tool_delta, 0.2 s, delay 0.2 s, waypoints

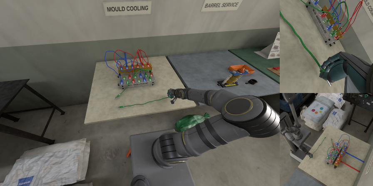R 253 621 457, 15 98 10, -36 -4 93, 8, tips 13 29 104, 21 50 106, 6 49 105. Base. Head -9 52. Camera 676, 0 78 62, 100 0 0

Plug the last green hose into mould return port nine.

R500501500500500499493t501517494i497491496m499492496 B500500500 E498498
